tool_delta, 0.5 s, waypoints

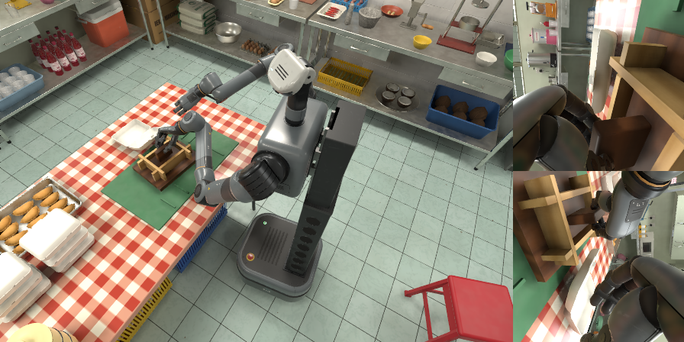R -338 980 1115, -55 73 41, -59 0 -81, 34, tips 17 22 123, 26 72 125, 6 72 125, -13 41 67. L -406 1037 908, -45 71 -55, 76 -1 -65, 16, tips 17 -30 123, 25 -62 124, 6 -62 124, -14 -42 57. Base. Camera 1920, 2 80 60, 100 -2 0

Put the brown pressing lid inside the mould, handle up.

R500500500500500500499t500500500i500499500m500501500r500500500 L514500514500500500486t503472489i499517494m500514493r500501500 B500500500
